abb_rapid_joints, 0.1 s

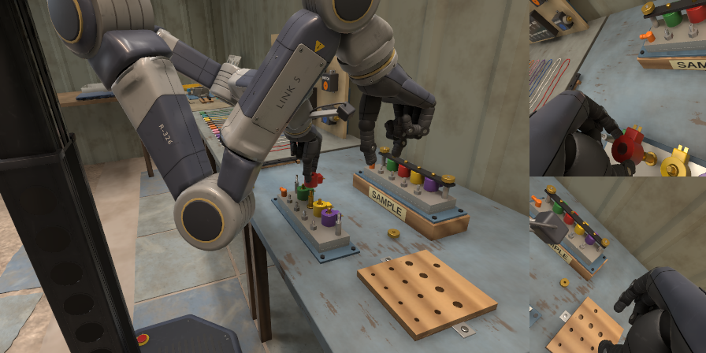R joints 50 36 -17 111 37 -110 -19, 442 -354 251, 0 0 -100, 99 17 0, 23, tips 15 21 124, 15 73 125, 7 44 74, -10 40 66, -21 39 59. L joints -27 61 -68 60 24 -114 123, 440 -111 120, 0 0 -100, -65 -76 0, 15, tips 15 -26 124, 15 -66 125, 7 -45 63, -10 -42 56, -22 -42 51. Torso joints 635. Base. Camera 130 -728 425, 28 87 -41, 94 -33 -5
T_ROB_R: MoveAbsJ [49.5,35.6,-17.0,111.0,36.6,-110.3,-18.9], vmax, fine, tool0;
T_ROB_R: g_MoveTo 22.5;
T_ROB_R: Set_thumb [15.4,21.0,124.1];
T_ROB_R: Set_index [15.2,73.5,125.3];
T_ROB_R: Set_middle [6.6,43.6,73.7];
T_ROB_R: Set_ring [-10.1,39.9,65.9];
T_ROB_R: Set_little [-21.3,38.7,59.3];
T_ROB_L: MoveAbsJ [-26.6,60.7,-68.4,60.1,23.9,-114.4,122.7], vmax, fine, tool0;
T_ROB_L: g_MoveTo 15.0;
T_ROB_L: Set_thumb [15.1,-25.7,124.1];
T_ROB_L: Set_index [15.5,-66.3,125.1];
T_ROB_L: Set_middle [6.7,-45.1,62.5];
T_ROB_L: Set_ring [-10.0,-42.0,56.2];
T_ROB_L: Set_little [-22.0,-42.0,50.9];
Set_torso [635.3];
Set_base [0.0,0.0,0.0];

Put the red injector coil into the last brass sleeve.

T_ROB_R: g_MoveTo 22.4;
T_ROB_R: Set_thumb [15.2,21.1,124.1];
T_ROB_R: Set_index [15.2,73.4,125.3];
T_ROB_R: Set_middle [6.6,43.5,73.0];
T_ROB_R: Set_ring [-10.1,39.8,65.8];
T_ROB_R: Set_little [-21.1,38.8,59.4];
T_ROB_L: MoveAbsJ [-27.3,59.8,-68.2,58.2,23.4,-113.1,123.7], vmax, fine, tool0;
T_ROB_L: g_MoveTo 0.1;
T_ROB_L: Set_thumb [17.0,-43.0,119.2];
T_ROB_L: Set_index [17.7,-50.3,120.3];
T_ROB_L: Set_middle [6.7,-45.1,62.4];
T_ROB_L: Set_ring [-10.5,-41.5,56.9];
T_ROB_L: Set_little [-21.6,-42.1,50.8];
Set_base [0.0,-0.1,0.0];
